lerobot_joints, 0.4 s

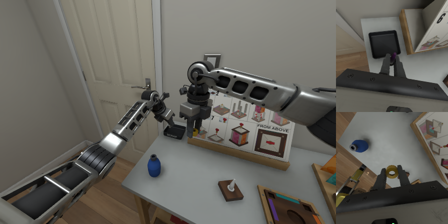R joints 98 13 -82 78 -85 101 -163, 476 -22 201, 0 0 -100, 75 -66 1, 30. L joints 60 8 -27 65 -139 85 -10, 650 87 119, 42 -37 -83, -59 -80 5, 12. Torso joints 333. Base. Camera 130 15 456, 88 15 -46, 17 -99 0
{"right_j1.pos": 98.2, "right_j2.pos": 13.1, "right_j3.pos": -82.0, "right_j4.pos": 77.8, "right_j5.pos": -84.5, "right_j6.pos": 101.4, "right_j7.pos": -162.8, "right_grip.pos": 28, "left_j1.pos": 60.2, "left_j2.pos": 8.4, "left_j3.pos": -27.2, "left_j4.pos": 64.9, "left_j5.pos": -138.8, "left_j6.pos": 84.9, "left_j7.pos": -10.3, "left_grip.pos": 10, "t1.pos": 333.0, "forward.pos": 0.0, "left.pos": 0.0, "turn_left.pos": 0.0}

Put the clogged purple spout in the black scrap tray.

{"right_j1.pos": 98.2, "right_j2.pos": 13.1, "right_j3.pos": -82.0, "right_j4.pos": 77.8, "right_j5.pos": -84.5, "right_j6.pos": 101.4, "right_j7.pos": -162.8, "right_grip.pos": 0, "left_j1.pos": 67.8, "left_j2.pos": 0.8, "left_j3.pos": -31.4, "left_j4.pos": 40.6, "left_j5.pos": -145.2, "left_j6.pos": 71.7, "left_j7.pos": -8.6, "left_grip.pos": 0, "t1.pos": 333.0, "forward.pos": -0.1, "left.pos": 0.0, "turn_left.pos": 0.0}
